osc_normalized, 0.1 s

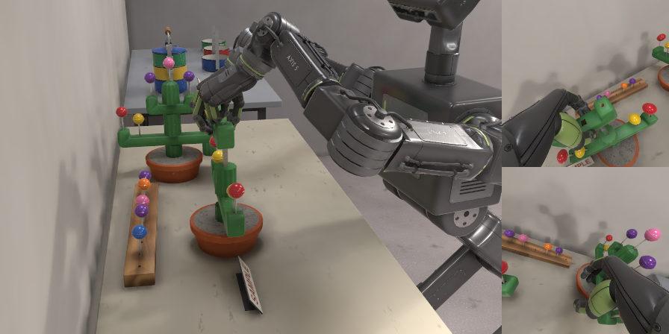R 416 -388 202, 8 16 -98, 90 -43 0, 42, tips 15 18 124, 24 76 125, 6 75 125, -10 40 66, -21 39 60. L 478 -83 286, -4 -20 -98, -99 16 1, 30, tips 15 -24 124, 24 -69 125, 7 -69 126, -10 -42 57, -22 -42 52. Base. Camera 754 917 640, -30 -87 -40, -95 32 0

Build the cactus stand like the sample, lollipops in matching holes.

[0.000, 0.000, 0.000, 0.000, 0.000, 0.000, 0.12, 0.000, 0.000, 0.000, 0.000, 0.000, 0.000, 0.000, 0.000, 0.000, 0.000, 0.000, 0.000, 0.000, 0.000, 0.000, 0.011, -0.001, -0.002, 0.000, 0.000, 0.000, 0.68, 0.000, 0.000, 0.000, 0.000, 0.000, 0.000, 0.000, 0.000, 0.000, 0.000, 0.000, 0.000, 0.000, 0.000, 0.000, 0.000, 0.000, 0.000]
